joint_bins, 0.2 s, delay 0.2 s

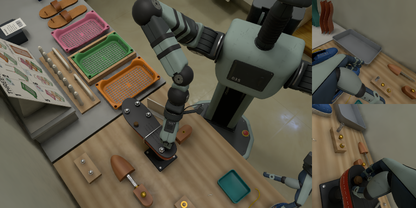R joints 149 36 41 132 48 9 -12, 452 -172 189, 0 -2 -100, 99 13 0, 15, tips 13 20 104, 13 58 106, 5 37 62, -9 34 55. L joints 145 50 65 111 57 -8 36, 529 155 355, 24 -75 -61, -78 -53 33, 81, tips 13 10 103, 18 -89 104, 3 -89 105, -11 -90 102. Torso joints 675. Base. Camera 775 -75 1093, -43 -21 -88, -43 90 0

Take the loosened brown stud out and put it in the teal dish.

127 114 130 125 138 119 160 13 128 130 128 128 125 128 128 128 128 128 128 128 128 128 128 128 128 128 128 255 128 128 128 128 128 128 128 128 128 128 128 128 128 128 128 128
